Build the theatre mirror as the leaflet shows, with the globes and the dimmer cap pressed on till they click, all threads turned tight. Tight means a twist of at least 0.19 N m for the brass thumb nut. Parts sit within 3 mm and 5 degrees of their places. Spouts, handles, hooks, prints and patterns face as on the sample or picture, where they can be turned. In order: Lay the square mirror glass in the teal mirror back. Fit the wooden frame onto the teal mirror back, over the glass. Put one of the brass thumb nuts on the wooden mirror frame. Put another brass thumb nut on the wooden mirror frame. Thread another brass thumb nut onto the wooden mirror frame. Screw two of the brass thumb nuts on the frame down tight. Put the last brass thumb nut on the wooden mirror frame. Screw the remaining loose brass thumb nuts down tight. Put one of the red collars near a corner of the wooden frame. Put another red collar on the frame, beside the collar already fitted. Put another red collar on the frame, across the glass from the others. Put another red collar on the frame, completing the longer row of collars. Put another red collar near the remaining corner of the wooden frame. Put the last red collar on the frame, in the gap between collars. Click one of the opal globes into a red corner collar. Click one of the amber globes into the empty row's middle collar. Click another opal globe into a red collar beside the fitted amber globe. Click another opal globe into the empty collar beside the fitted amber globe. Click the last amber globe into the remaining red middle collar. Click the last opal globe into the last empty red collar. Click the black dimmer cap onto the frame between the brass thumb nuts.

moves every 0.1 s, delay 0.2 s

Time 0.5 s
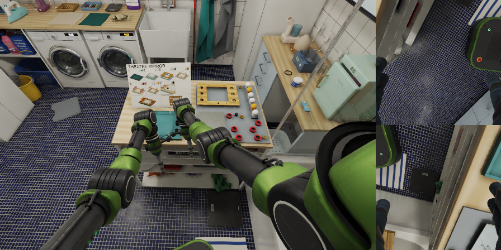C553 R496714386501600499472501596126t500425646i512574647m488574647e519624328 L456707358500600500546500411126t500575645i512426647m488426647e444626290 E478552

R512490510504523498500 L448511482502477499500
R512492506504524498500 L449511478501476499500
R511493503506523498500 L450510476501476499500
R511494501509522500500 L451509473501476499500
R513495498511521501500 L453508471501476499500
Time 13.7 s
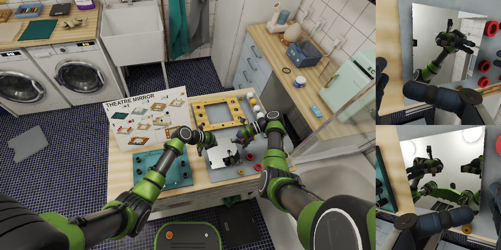C558 R555713357459591493589542517030t500526616i512574647m488574647e566644286 L531713352540591507590459517030t500473616i512426647m488426647e454651269 E500557

hold
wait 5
L498499500
hold
hold
L499499499
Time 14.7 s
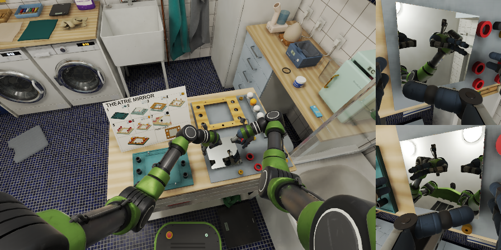C558 R555713357459591493589542517030t500526616i512574647m488574647e566644286 L534713353540591508589459517030t500473616i512426647m488426647e456650271 E500557

hold
R499499499
hold
R498503500 L500503499
R497510501500500499500 L502510500500500499500
R496519501 L505519502
R496527501 L508527503
R496528500 L508530502
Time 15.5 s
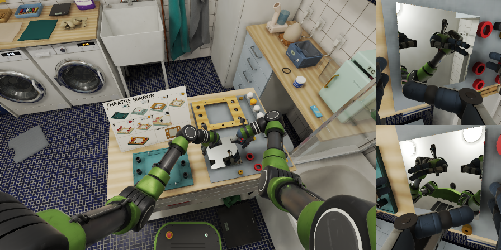C558 R554715358459591493589542517030t500526616i512574647m488574647e567643288 L534715354541591508589458517030t500473616i512426647m488426647e457650273 E500557

R496525500 L506527501501500500500
R496517499500499500500 L503519500
R497509498 L501510499
hold
hold
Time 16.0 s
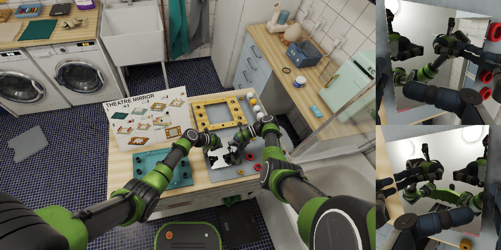C558 R553725358459591492589542517030t500526616i512574647m488574647e568639293 L537725355541591508589458517030t500473616i512426647m488426647e460647277 E500557

hold
hold
R496499499 L502499500
R493499498 L505498500
R491499497 L507498500
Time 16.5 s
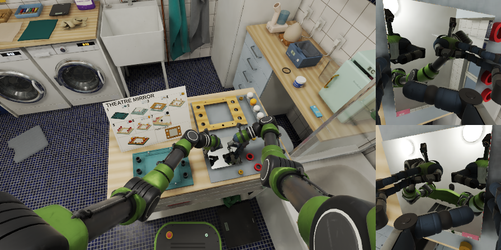C558 R553725358459591492589542518030t500526616i512574647m488574647e568639294 L537726355541591508589458517030t500473616i512426647m488426647e460647278 E500557

R491499497 L507498500
R493498497 L505498500
R495497498 L503496500
R496488498 L501487499
R494478497 L498477498
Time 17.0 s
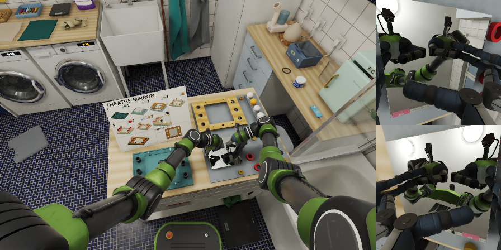C558 R550725358460591492589541518035t500526616i512578645m488578645e566641292 L539726355541591508589458517034t500473616i512422645m488422645e461646279 E500557

R482470494 L485469495
R467469489 L470468491
R451477484 L453477486
R440487482 L443486483
R435494481 L437494482
